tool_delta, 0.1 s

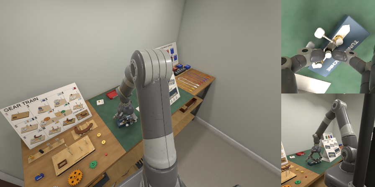R -99 720 535, 0 100 0, -90 0 45, 12, tips 0 -18 157, 30 105 172, 0 17 160, -30 107 171. Base. Camera 767, 0 65 76, 100 0 0

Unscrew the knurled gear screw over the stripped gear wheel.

R499501500500500554503t500499500i500505497m500501500r500502498 B500500500
